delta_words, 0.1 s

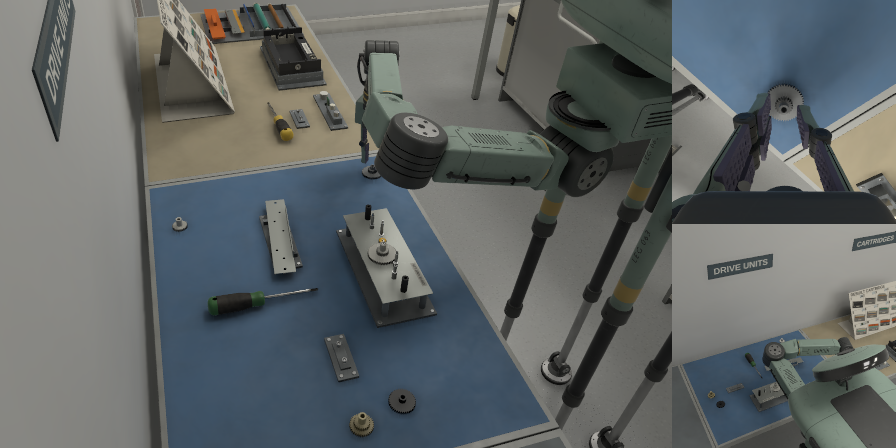R 106 767 1124, 0 100 0, -91 0 41, 28. Base. Camera 814, 2 66 76, 100 -2 0

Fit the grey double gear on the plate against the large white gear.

R down 14 tipaway 0 B500500500
